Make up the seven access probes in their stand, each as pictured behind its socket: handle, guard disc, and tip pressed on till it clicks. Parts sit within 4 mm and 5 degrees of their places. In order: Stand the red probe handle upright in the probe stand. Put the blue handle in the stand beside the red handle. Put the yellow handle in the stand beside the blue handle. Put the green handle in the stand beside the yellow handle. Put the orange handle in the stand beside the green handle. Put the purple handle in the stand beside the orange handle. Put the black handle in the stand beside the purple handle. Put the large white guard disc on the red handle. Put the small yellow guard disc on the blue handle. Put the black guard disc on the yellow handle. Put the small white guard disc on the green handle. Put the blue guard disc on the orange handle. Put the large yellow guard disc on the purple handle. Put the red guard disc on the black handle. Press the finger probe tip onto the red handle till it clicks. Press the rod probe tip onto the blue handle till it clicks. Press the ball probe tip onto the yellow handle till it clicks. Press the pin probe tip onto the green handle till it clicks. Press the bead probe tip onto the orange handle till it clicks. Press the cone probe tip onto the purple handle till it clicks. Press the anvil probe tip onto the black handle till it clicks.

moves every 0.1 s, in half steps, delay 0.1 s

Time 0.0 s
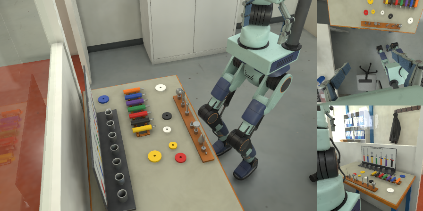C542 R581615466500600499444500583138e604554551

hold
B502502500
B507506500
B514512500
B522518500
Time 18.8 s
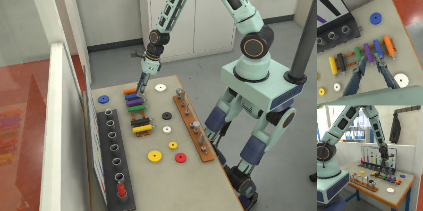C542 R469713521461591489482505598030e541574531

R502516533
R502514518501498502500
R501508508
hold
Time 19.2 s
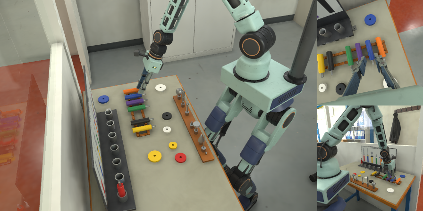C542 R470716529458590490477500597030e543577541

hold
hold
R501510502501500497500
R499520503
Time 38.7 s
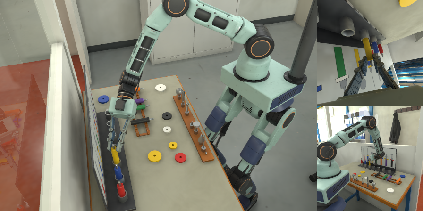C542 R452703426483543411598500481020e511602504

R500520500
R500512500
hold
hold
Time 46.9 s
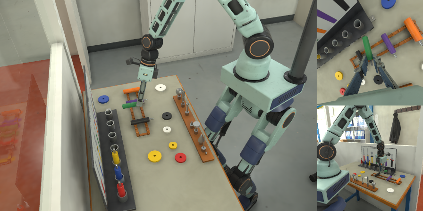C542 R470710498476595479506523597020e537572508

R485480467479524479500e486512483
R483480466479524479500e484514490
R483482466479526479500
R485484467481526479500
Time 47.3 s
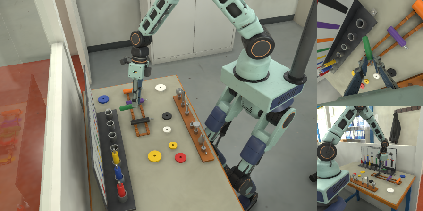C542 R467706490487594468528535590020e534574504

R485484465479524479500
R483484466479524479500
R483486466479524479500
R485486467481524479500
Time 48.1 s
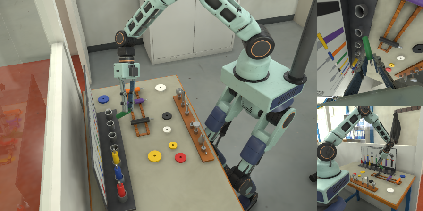C542 R460699475499582442569542559020e525582504

R486488462481526479500
R487490464479526479500
R485492467479524479500
R485490465479524479500
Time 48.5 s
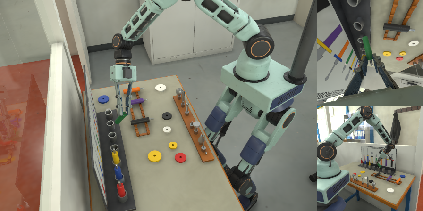C542 R457697467499572431585537538020e521586506

R486492462481524479500
R486494462481526479500
R486494462481526479500
R486494462479526479500
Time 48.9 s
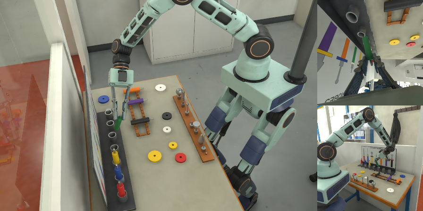C542 R454696460497563422594528519020e518591507

R488496462479524479500
R488500462481524479500
R487500464483524480500
R489502466484522482500
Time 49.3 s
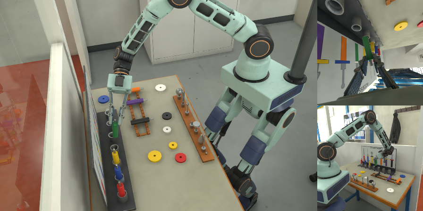C542 R450695451489550414599512495020e516594508

R488508470485518486500
R491512471488512489500
R494516481493508492500
R496514489
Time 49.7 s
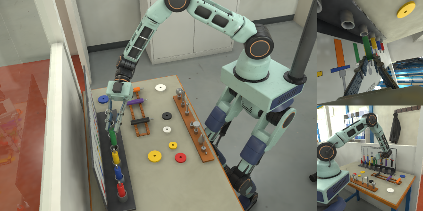C542 R448697444484542411598500483020e514598509

R499510496
hold
hold
hold
R498506501
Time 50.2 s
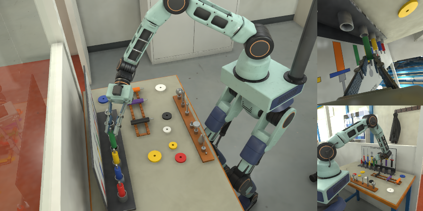C542 R448699443483542411598500482020e513600508

R498514501
R498524501501500502500
R501532502
R503536501
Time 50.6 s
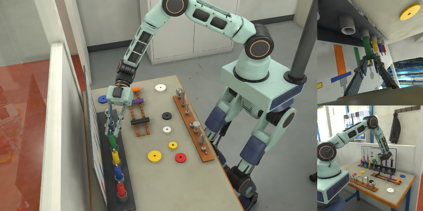C542 R447703443484542411598500482020e511602508

R500532500
R500522500
R500510500
R500504500
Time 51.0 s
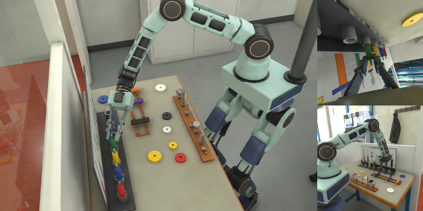C542 R447708444483542411598501482020e509607509

hold
hold
R500500500500500500510
hold
hold
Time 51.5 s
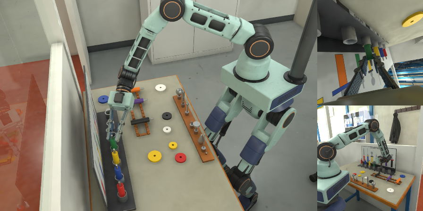C542 R447709444483542411598501482023e509607509

hold
R501500502
R502494512
R504490526
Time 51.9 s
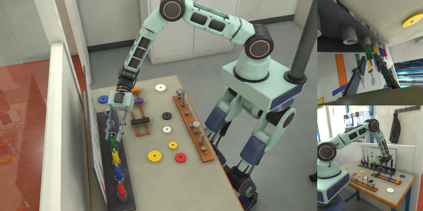C542 R448709444483542411598501482030e509607509

R506486540503498501500
R507488548506494505500
R507490550512486511500
R508494552516480518500
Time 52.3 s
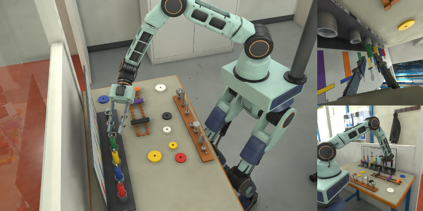C542 R449706453485545412599504484030e511604512

R507496550519476519500
R506498551519476519500
R507500548519476521500
R507500548519476521500
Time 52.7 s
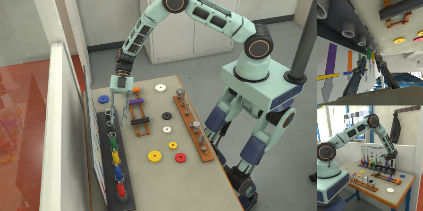C542 R451705464492555417598519503030e513601513

R507500548519474521500
R507502548519474521500
R509502548519476521500
R507500548521476521500
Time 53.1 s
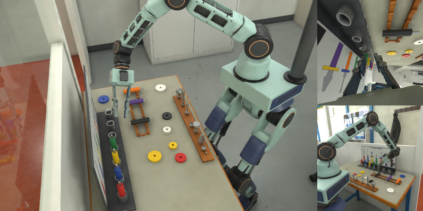C542 R452705475497566425591533525030e514597513

R507500548521476521500
R508502546519476521500
R511502547519476519500e512482490
R509504548521476519500
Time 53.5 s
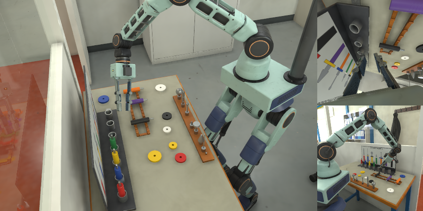C542 R454706485498576435579541546030e517593512

R508504546521476521500
R509504548519476521500
R509502549519476521500
R509504549521476521500
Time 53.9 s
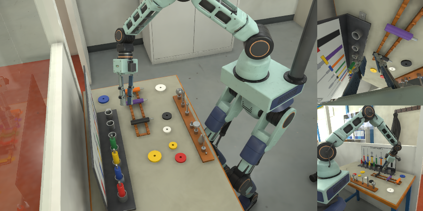C542 R456706496496585447562543565030e520589511

R511504547521476521500
R510506545519476519500
R509506548519476519500
R511506547521476521500
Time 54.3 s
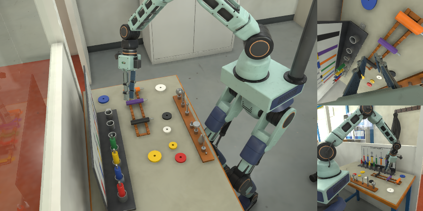C542 R459707506491591459542540581030e524584511

R511504549521476521500
R511506547519476521500
R509508548519476521500
R511508547521476521500
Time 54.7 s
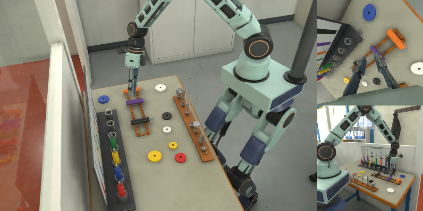C542 R461709516483594471520532593030e528580513

R511508549521478521500
R511510547519478519500
R511510549519476519500
R511510547521476521500
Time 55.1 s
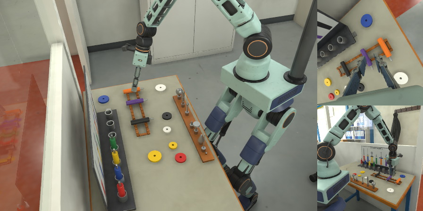C542 R463711527472594482499519598030e533576518

R509510543519478519500
R509512541516480518500
R509516541513484515500
R508516537509488510500
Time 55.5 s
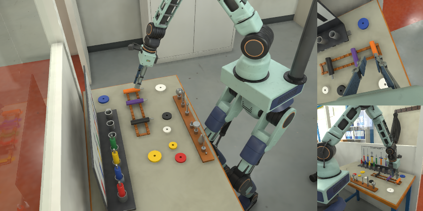C542 R466713536462592489482504598030e538576529

R506514525506492505500
R502514514503496503500
R500508506
hold
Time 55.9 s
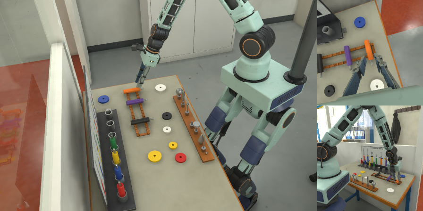C542 R467716541459591491477499597030e541578540

hold
hold
R500510500
R499520498498500501500
R499530498
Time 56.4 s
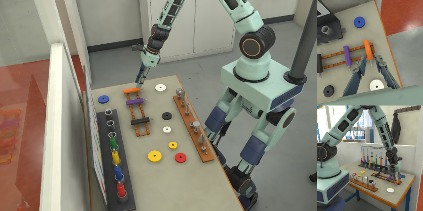C542 R467717542459591491477499597030e541579541

R500532500
R502526499
R502516499
R500508500
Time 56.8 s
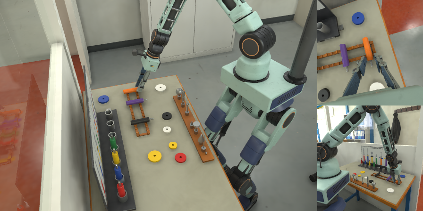C542 R467723541458590490477500597030e540584547

hold
R500500500
hold
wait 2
R500500500500500500469
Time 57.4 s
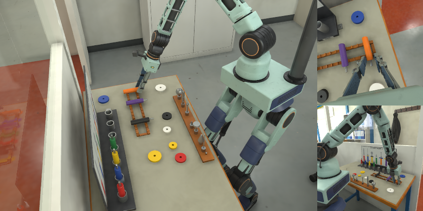C542 R467724541458590490477500597030e540585548

hold
hold
hold
hold
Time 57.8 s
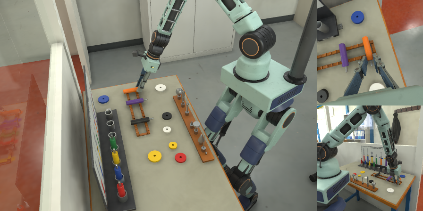C542 R467724541458590490477500597021e540585548

hold
hold
hold
R499486498
R499472496499502498500
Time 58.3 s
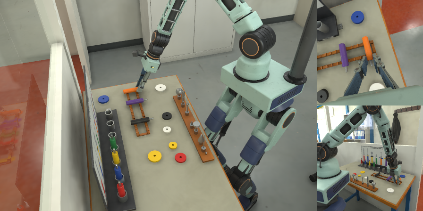C542 R467724541458590490477500597020e540585548

R496462482493508492500
R490458469488516487500
R487462464484520482500
R486468462483524478500
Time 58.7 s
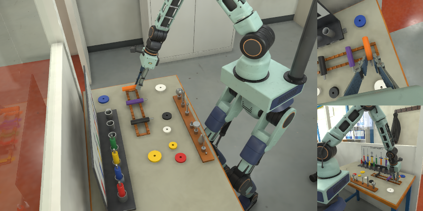C542 R466717538462592488483506598020e537579535

R485472461480524477500
R487474460481524479500
R487478460481526479500
R485480459479526479500
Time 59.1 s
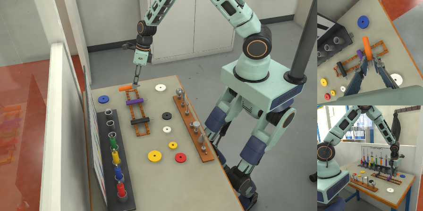C542 R463711529475595480502521598020e532578519

R484480457479524479500
R487482458479524479500
R487482458481526479500
R486482456479526479500
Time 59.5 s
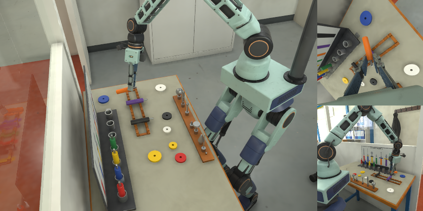C542 R460706520485594469525534591020e528580514

R486484456479524479500
R486484456479524479500
R486486456479524479500
R487486458479526479500
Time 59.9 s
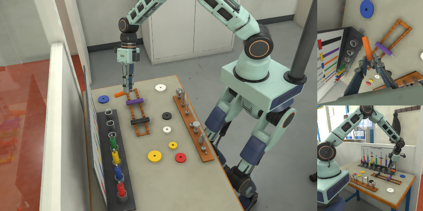C542 R457703511493590457547541578020e524584513

R487486458479526479500
R486486456479524479500e482522495
R488490456481524479500e482522495
R488490456481524479500
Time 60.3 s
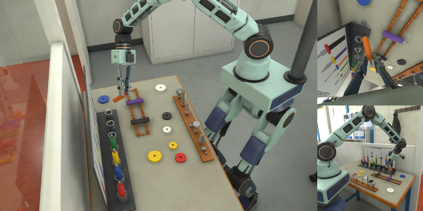C542 R454699501497583444567543560020e520589513

R488488456479524479500
R489490457479526479500
R488492456479526479500
R487490454479524479500
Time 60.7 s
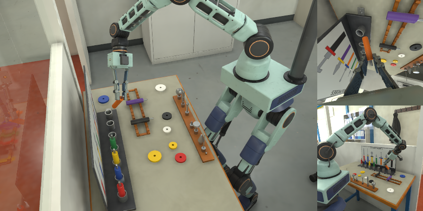C542 R451697492498574432583538540020e517593513

R488492456481524479500
R488492456481526479500
R489494453479526479500
R489496453479524479500
